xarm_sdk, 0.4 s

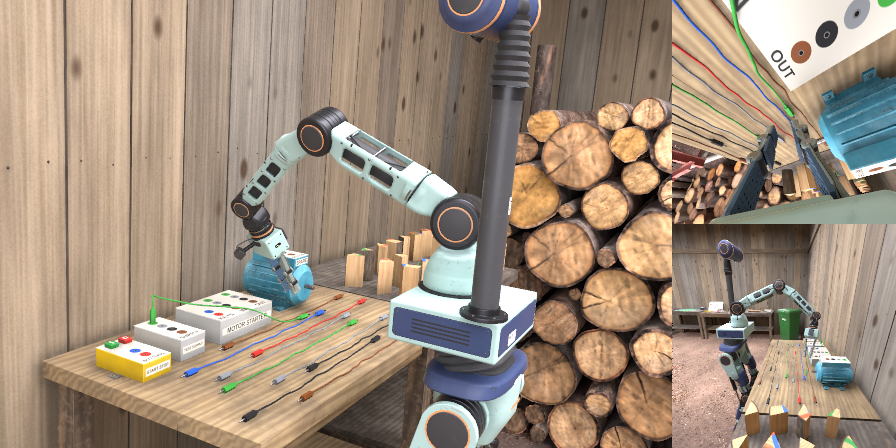R 570 -193 113, -19 -49 -85, 94 -34 -2, 26. Base. Camera -438 1335 646, 49 -85 -19, -86 -51 6
arm.set_servo_cartesian([569.8, -193.4, 112.9, -178.6, 31.6, 70.9])
arm.set_gripper_position(160)
base.move(0.0, 0.0, 0.0)

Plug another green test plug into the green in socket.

arm.set_servo_cartesian([558.8, -234.0, 81.2, -180.1, 43.2, 82.1])
base.move(0.1, 0.1, 0.0)
